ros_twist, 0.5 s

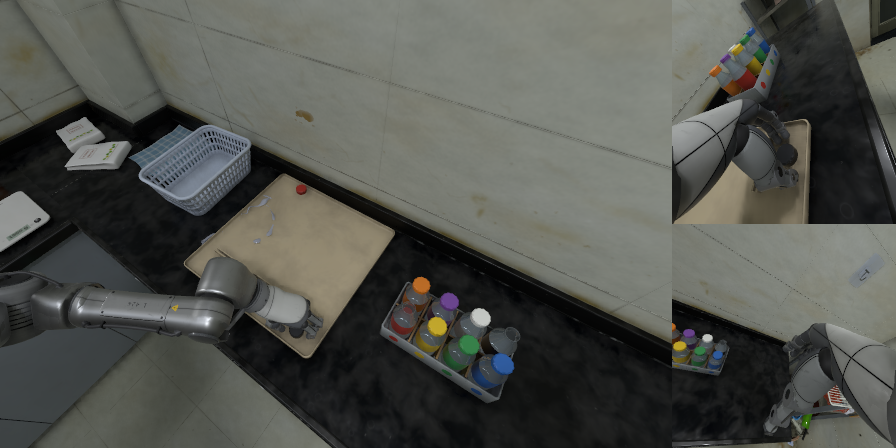R 631 -151 1206, 0 0 -100, 100 0 0, 104, tips 9 -10 133, 25 112 135, 7 113 135, -11 113 131. L 487 317 770, 0 0 -100, -77 64 0, 49, tips 13 -18 134, 26 -83 135, 7 -84 135, -11 -43 71. Base. Camera 451 71 1470, 33 50 -80, 81 -58 -3

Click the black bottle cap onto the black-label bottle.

right_twist: {linear: {x: 0.000, y: 0.000, z: 0.000}, angular: {x: 0.00, y: 0.00, z: 0.00}}
right_gripper: {position: 0.104}
right_thumb: {thumb_x: 0.000, thumb_y: 0.000, thumb_z: 0.000}
right_index: {index_x: 0.000, index_y: 0.000, index_z: 0.000}
right_middle: {middle_x: 0.000, middle_y: 0.000, middle_z: 0.000}
right_ring: {ring_x: 0.000, ring_y: 0.000, ring_z: 0.000}
left_twist: {linear: {x: 0.000, y: 0.000, z: 0.000}, angular: {x: 0.00, y: 0.00, z: 0.00}}
left_gripper: {position: 0.032}
left_thumb: {thumb_x: 0.003, thumb_y: -0.018, thumb_z: 0.001}
left_index: {index_x: 0.000, index_y: 0.020, index_z: 0.002}
left_middle: {middle_x: 0.001, middle_y: 0.019, middle_z: 0.000}
left_ring: {ring_x: 0.000, ring_y: 0.000, ring_z: 0.000}
cmd_vel: {linear: {x: 0.000, y: 0.000}, angular: {z: 0.000}}
